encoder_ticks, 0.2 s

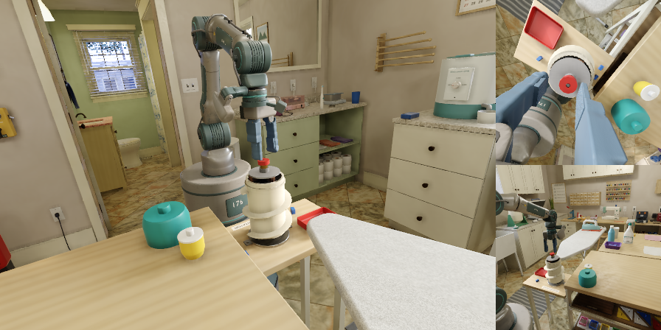R joints 20 11 103 -1 67 159, 478 -163 275, -1 -1 -100, 2 -100 1, 50. Torso joints 70. Camera 947 -611 481, -71 62 -34, 68 73 -9
2273,2173,3215,2041,2805,3858,50,70

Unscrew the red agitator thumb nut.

2273,2173,3216,2042,2803,3856,50,70
